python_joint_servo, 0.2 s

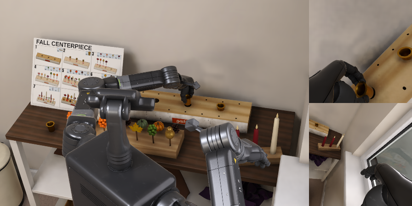R joints 46 127 23 131 136 -85 45, 188 -262 460, 0 0 -100, 100 0 0, 96, tips 15 -12 123, 21 106 124, 4 106 125, -13 107 122, -28 104 102. L joints 77 48 -80 76 46 -59 56, 644 360 96, 8 4 -100, -94 -32 -9, 21, tips 15 -27 124, 23 -64 125, 6 -62 125, -10 -43 56, -22 -41 51. Torso joints 287. Base. Camera -560 -802 1446, 51 58 -63, 72 -69 -6
right.servo_j([0.797, 2.217, 0.401, 2.282, 2.379, -1.487, 0.779])
right.gripper.move(0.096)
right.move_thumb(0.015, -0.012, 0.123)
right.move_index(0.021, 0.106, 0.124)
right.move_middle(0.004, 0.106, 0.125)
right.move_ring(-0.013, 0.107, 0.122)
right.move_little(-0.028, 0.104, 0.102)
left.servo_j([1.337, 0.840, -1.388, 1.325, 0.798, -1.030, 0.986])
left.gripper.move(0.021)
left.move_thumb(0.015, -0.027, 0.124)
left.move_index(0.023, -0.064, 0.125)
left.move_middle(0.006, -0.062, 0.125)
left.move_ring(-0.010, -0.043, 0.056)
left.move_little(-0.022, -0.041, 0.051)
torso.move(0.287)
base.move(0.000, 0.000, 0.000)

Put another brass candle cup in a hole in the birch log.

left.servo_j([1.332, 0.834, -1.388, 1.312, 0.796, -1.022, 0.983])
left.gripper.move(0.007)
left.move_thumb(0.015, -0.039, 0.121)
left.move_index(0.022, -0.059, 0.123)
left.move_middle(0.006, -0.056, 0.122)
left.move_little(-0.021, -0.041, 0.051)
